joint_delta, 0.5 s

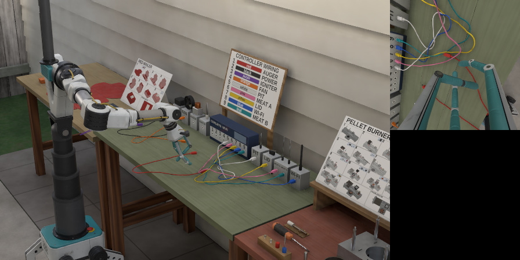R joints 108 101 -118 108 -107 57 22, 447 -535 77, 42 -9 -90, -89 16 -43, 47, tips 0 53 154, 16 8 200, -16 9 199. Torso joints 414. Base. Camera -789 -2753 1330, 45 80 -40, 87 -50 0

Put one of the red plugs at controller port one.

R489513493508489490511499i500500500m500500500 B500500500
